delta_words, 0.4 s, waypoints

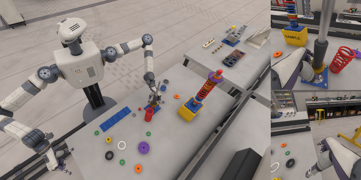R -336 791 100, 59 80 11, 19 0 -98, 72, tips 15 -12 123, 15 106 124, 6 43 74, -10 40 66, -21 39 60. L 178 895 542, -24 77 -59, -93 0 37, 46, tips 15 -5 124, 15 -88 125, 6 -44 74, -10 -40 66, -21 -39 60. Base. Camera 987, 2 80 60, 100 -3 0

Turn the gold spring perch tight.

R right 0 open 1t500500500i500500500m500500499r500500500l500500500 L left 1 up 1 near 1 ccw 29 close 8t500495500i500507500m500501500r500500500l500500499 B500500500
